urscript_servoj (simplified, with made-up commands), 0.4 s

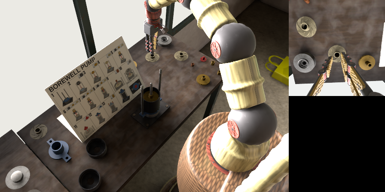R joints 36 49 24 60 0 48 -27, 624 -428 73, -1 0 -100, 16 99 0, 29. Torso joints 256. Base. Camera 82 470 1060, 33 -49 -81, -84 -55 -1
servoj([0.6246, 0.8466, 0.4203, 1.0427, -0.0028, 0.8304, -0.4654])
rq_move(199)
set_torso([0.256])
set_base([0.000, 0.000, 0.0000])

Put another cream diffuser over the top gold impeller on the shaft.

servoj([0.6241, 0.8691, 0.4295, 1.0348, -0.0009, 0.7996, -0.4662])
rq_move(174)
set_base([0.000, 0.000, -0.0001])
